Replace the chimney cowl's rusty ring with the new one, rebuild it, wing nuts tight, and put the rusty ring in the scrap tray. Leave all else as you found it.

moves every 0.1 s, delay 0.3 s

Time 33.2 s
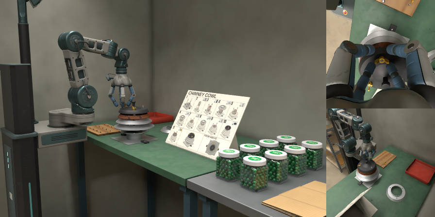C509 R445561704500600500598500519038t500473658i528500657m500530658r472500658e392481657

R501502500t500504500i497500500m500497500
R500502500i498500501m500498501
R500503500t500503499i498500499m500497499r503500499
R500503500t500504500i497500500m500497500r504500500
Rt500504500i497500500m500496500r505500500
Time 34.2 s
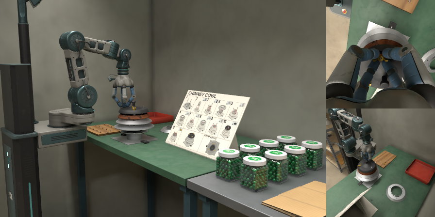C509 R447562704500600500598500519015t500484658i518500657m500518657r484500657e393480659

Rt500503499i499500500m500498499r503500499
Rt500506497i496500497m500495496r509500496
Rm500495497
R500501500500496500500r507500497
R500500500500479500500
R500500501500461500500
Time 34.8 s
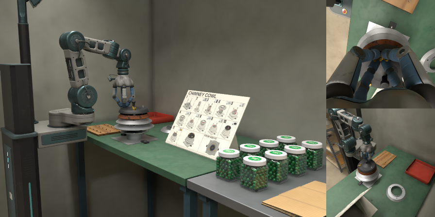C509 R447562704500600500598500519010t500486658i515500657m500515657r485500658e393480659

R500500501500451500500
R500500501500449500500t500505498i495500498m500493497r507500497
R500500501500449500500t500506498i494500497m500492496r508500496
R500500501500449500500
R500500501500449500500t500506497
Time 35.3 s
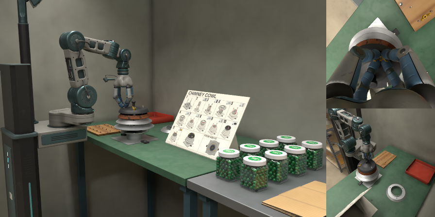C509 R446562703500600500572500570010t500486657i515500657m500515658r485500658e393480658

R500500501500449500500
R500500501500449500500
R500500500500450500500
R500500500500450500500
R499500500500450500500
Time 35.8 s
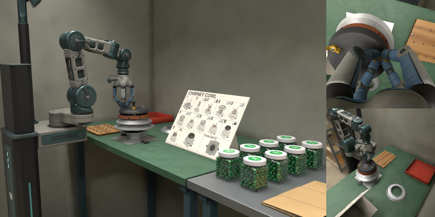C509 R447562704500600500485500599009t500486658i515500657m500515657r486500657e393480658

R499498500500455500500
R500496501500463500500
R500493501500471500500
R500492500500477500500
R500491500500487499500
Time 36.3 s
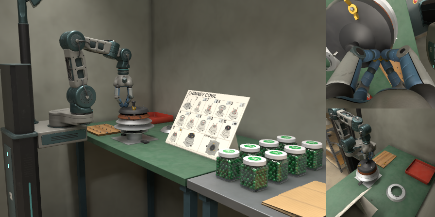C509 R447561704500600500415500552009t500486658i515500657m500515657r486500657e393480658

R500491500
R500494500500500500500
hold
hold
R498489504500502500500
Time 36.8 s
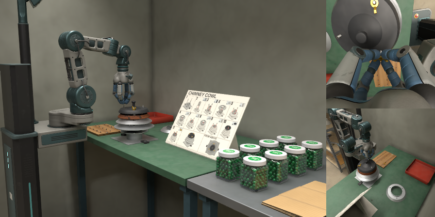C509 R447557704500600500404500527009t500486658i515500657m500515657r486500657e392480658

R495479510500505500500
R489483526500512500500
R483495542500521500500
R480510549499528501500
R480521548500533501500
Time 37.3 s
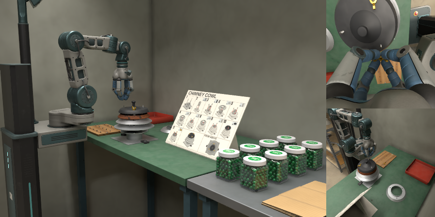C509 R445551707500600500405500532009t500486658i515500657m500515657r486500657e392480657

R481529544501536500500
R482534541501538500500
R483537540501539501500
R483538539501538501500m499492496
R484540537501536500500
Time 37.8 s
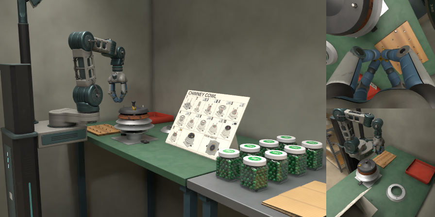C509 R435560731501600500438501578009t500486658i515500657m500515657r486500657e402480667

R485542535501534500500
R488546529501529500500
R491548522501522500500
R495543512501513500500
R498535505
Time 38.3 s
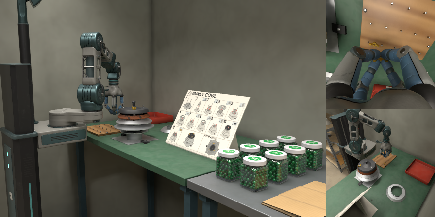C509 R426582751500600499499501600009t500486658i515500657m500515657r486500657e410480689

R500523502
R501513500
R501506499
R500504499t500504498i495500498m499493497r506500498
Rt500501499i498500499m500498499r502500499
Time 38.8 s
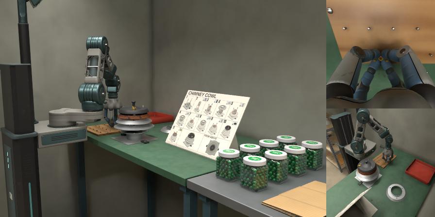C509 R424600756500600499515501599009t500486658i515500657m500515657r486500657e413483707

R500500500t500499500i501500500m500501500r499500500
Rt500497500i503500500m500503500r497500500
Rt500495500i505500500m500505500r495500500
Rt500492500i508500500m500508500r492500500
Rt500494500i505500500m500505500r494500500
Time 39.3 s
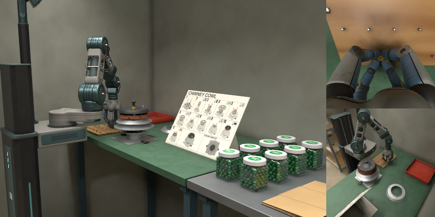C509 R424601756500600500515500599012t500485658i516500657m500516658r485500658e413484708

R500498500t500497500
R501488499r499500500
R502476498t500495500i505500501m500505500r495500500
R504462491500502500500t500487500i513500501m500513500r487500500
R507453484500504500500i512500500
